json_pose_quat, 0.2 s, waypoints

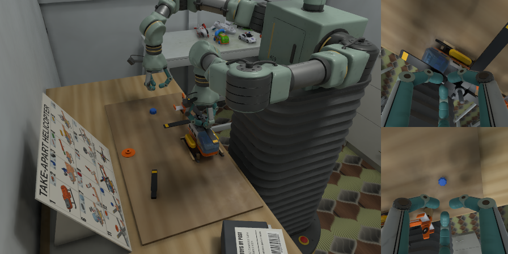R 470 -279 125, 0 0 -100, -75 -66 0, 22, tips 0 -19 133, 16 9 132, -16 10 132. L 388 20 117, 1 12 -99, 86 -51 -5, 14, tips 0 15 132, 11 -6 131, -15 -10 131. Base. Camera 734 745 686, -31 -75 -58, -93 37 2
{"right": {"position": [0.470, -0.279, 0.125], "rotation": [0.002, -0.911, 0.411, -0.001], "gripper": 0.022, "thumb": [0.000, -0.019, 0.133], "index": [0.016, 0.009, 0.132], "middle": [-0.016, 0.010, 0.132]}, "left": {"position": [0.388, 0.020, 0.117], "rotation": [0.049, -0.869, -0.491, -0.033], "gripper": 0.014, "thumb": [0.000, 0.015, 0.132], "index": [0.011, -0.006, 0.131], "middle": [-0.015, -0.010, 0.131]}, "base": [0.000, 0.000, 0.000]}

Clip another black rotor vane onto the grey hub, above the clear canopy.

{"right": {"thumb": [0.000, -0.020, 0.132]}, "left": {"position": [0.388, 0.020, 0.118], "rotation": [0.050, -0.870, -0.490, -0.033], "gripper": 0.018, "thumb": [0.000, 0.017, 0.132], "index": [0.012, -0.007, 0.131], "middle": [-0.016, -0.011, 0.131]}}
